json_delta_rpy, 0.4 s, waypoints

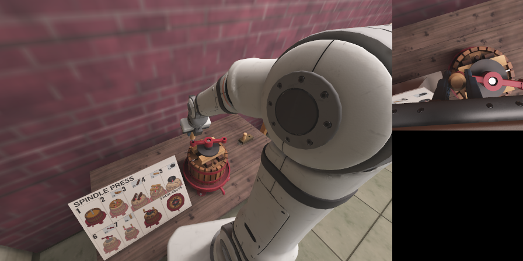R 488 80 358, 42 8 -91, 18 -98 0, 23. Base. Camera 5 138 833, 72 -11 -69, -15 -99 0

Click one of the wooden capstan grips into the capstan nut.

{"arm": {"position": {"x": 0.6, "y": -0.6, "z": -15.0}, "rotation": {"roll": 0.1, "pitch": 0.1, "yaw": -0.1}, "grip": 0.00}}
